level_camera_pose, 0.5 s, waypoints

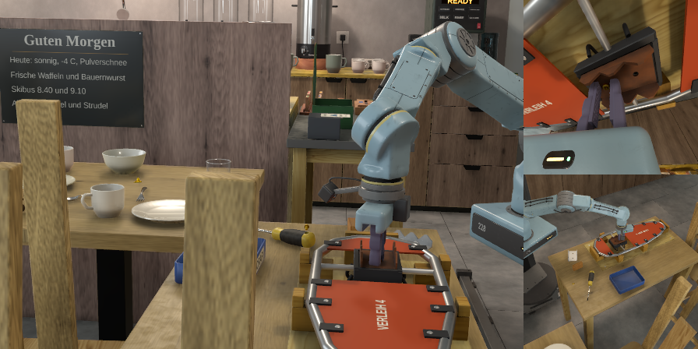R 188 371 1137, -1 100 -1, 35 1 94, 15. Base. Camera 445, 0 21 98, 100 -2 0
R547593534499600499535501594015 B500500500

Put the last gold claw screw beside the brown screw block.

R548593533499600499598501519015
